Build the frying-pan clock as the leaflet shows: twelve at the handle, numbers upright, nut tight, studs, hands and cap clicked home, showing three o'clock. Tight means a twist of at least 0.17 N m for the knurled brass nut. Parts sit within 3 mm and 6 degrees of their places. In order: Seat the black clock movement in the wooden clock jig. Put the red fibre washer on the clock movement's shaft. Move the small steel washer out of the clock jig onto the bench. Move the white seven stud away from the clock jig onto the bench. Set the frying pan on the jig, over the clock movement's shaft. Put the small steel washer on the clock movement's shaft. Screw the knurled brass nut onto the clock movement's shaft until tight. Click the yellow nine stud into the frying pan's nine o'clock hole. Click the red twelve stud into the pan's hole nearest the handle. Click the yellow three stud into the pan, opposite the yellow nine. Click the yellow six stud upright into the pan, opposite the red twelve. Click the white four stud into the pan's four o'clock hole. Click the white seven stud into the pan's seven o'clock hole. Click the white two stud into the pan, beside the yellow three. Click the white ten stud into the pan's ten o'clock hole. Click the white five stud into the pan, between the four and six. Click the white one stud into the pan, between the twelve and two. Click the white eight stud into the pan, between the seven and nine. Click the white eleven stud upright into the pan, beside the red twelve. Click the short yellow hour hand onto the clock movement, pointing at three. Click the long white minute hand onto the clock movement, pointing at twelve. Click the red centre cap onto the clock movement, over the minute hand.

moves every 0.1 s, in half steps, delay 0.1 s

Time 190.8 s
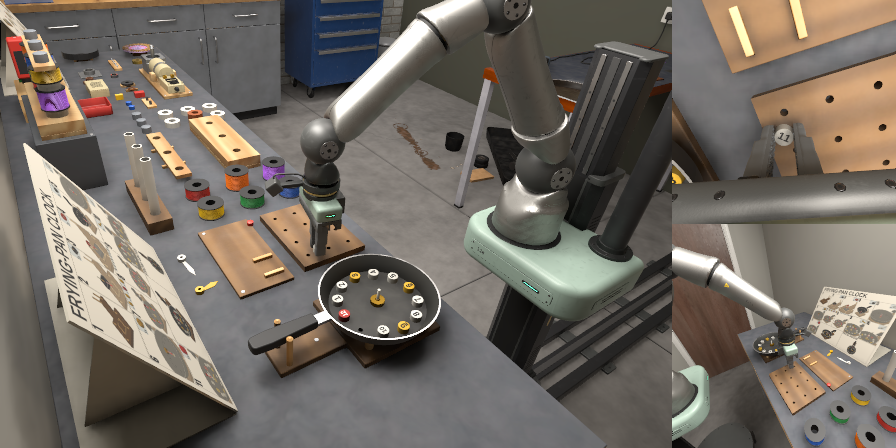C535 R500644432500600500465500593018e568530455

R500498500
R500488500
R502474499
R503452493500498500500
R504436485500494500500
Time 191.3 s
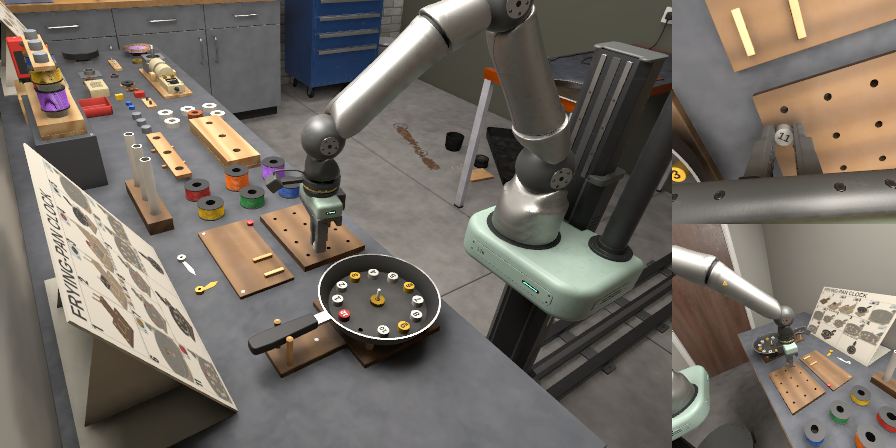C535 R501640432500600500464500593017e572528455

R514438460500484500500
R524454431502474499500
R530478411502466499500
R536502402499462498500
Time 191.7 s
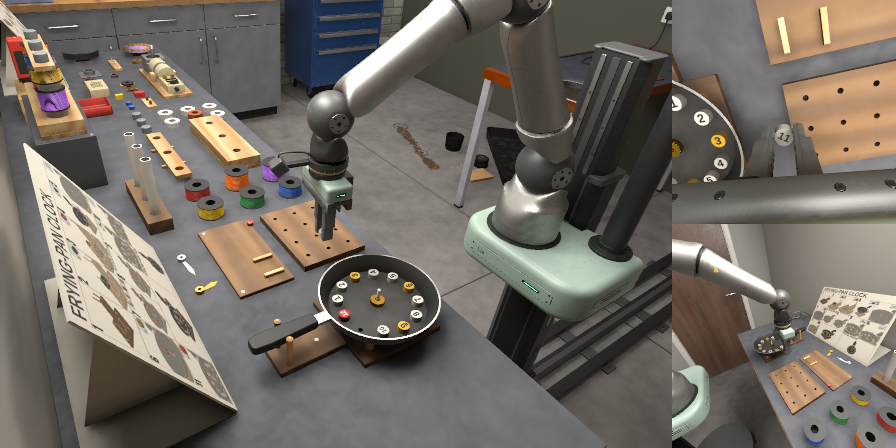C535 R504628421500600500451500587017e576525453

R538514398499460498500
R537516396498460501500
R536516399498460501500
R536516402500460500500
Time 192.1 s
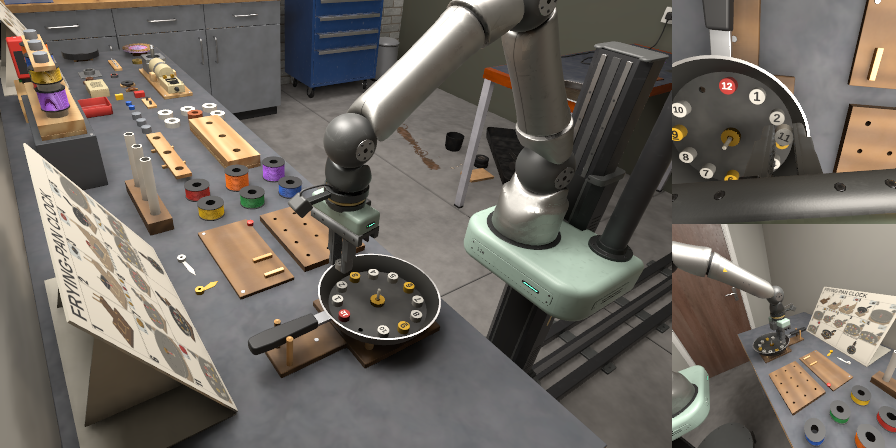C535 R512630401500600500429500571017e575527447

R533520411500466500500
R526524427498472501500
R516522456498482501500
R507520478500492500500
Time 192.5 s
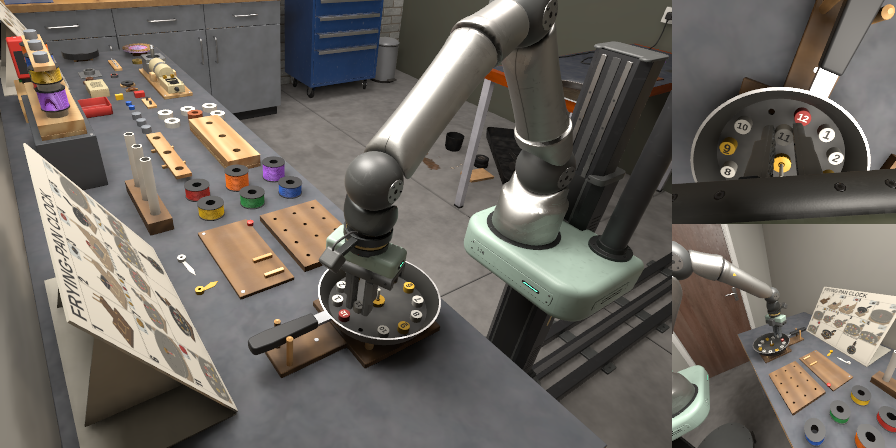C535 R518634381500600500413500549017e573531439

hold
R500504500
hold
R500500500
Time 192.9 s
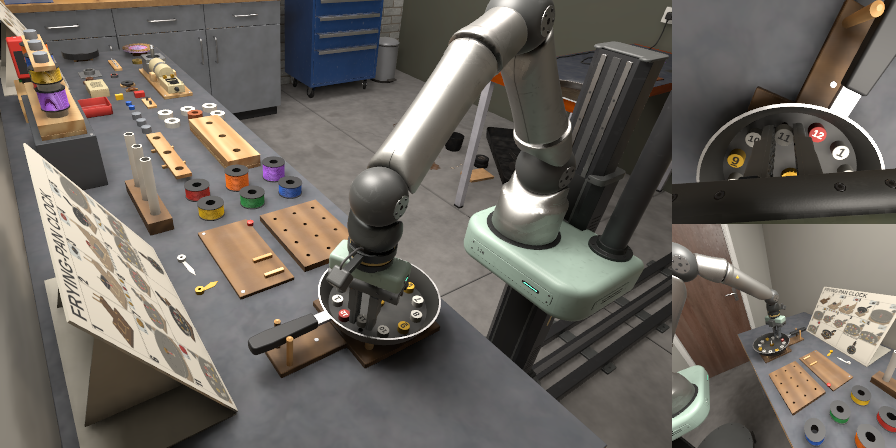C535 R519637379500600500411500546017e571533437

hold
R500502500500498500500
R497506499
R497512499
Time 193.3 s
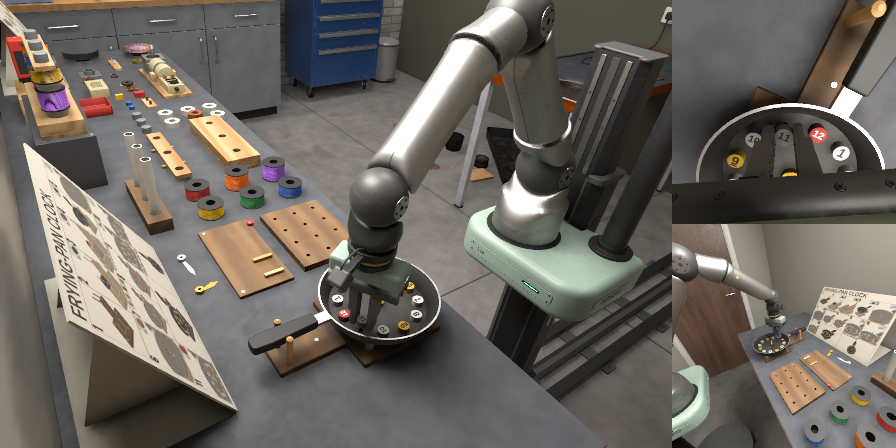C535 R519638379500600500411500546017e571533437

R498514501
hold
R500502500
hold
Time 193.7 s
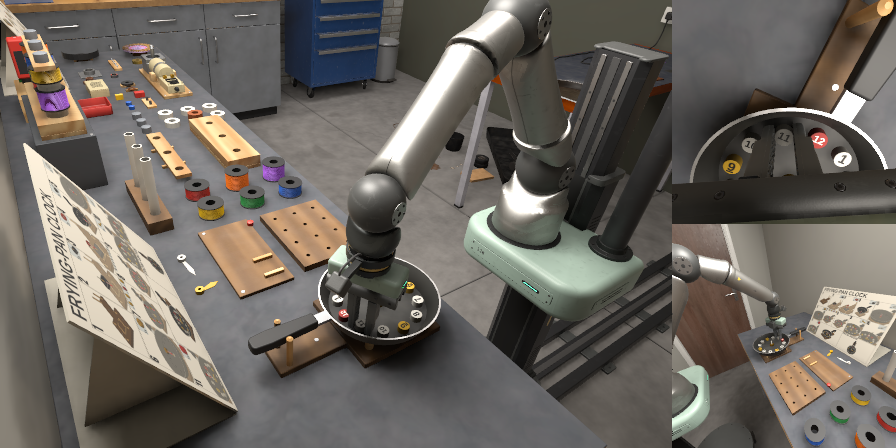C535 R519640379500600500411500546017e570534436

hold
R500506500
R500510500
R500512500
R500516500
hold
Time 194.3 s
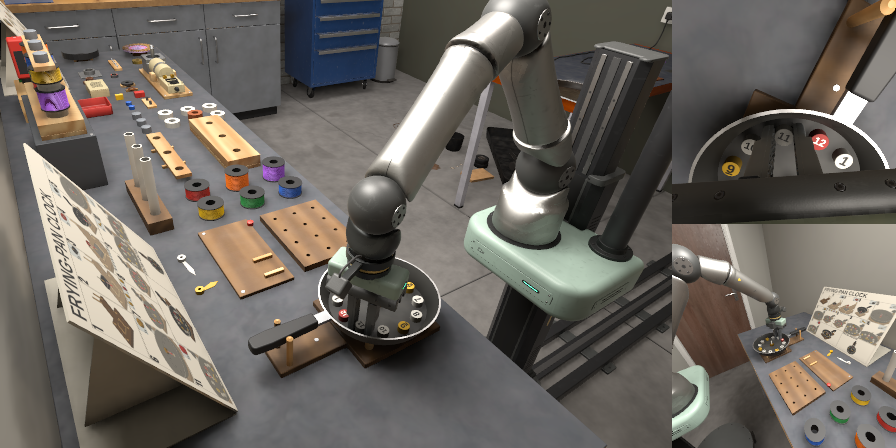C535 R519640379500600500411500546017e570534436

hold
R501508502
R501502502
R501500502
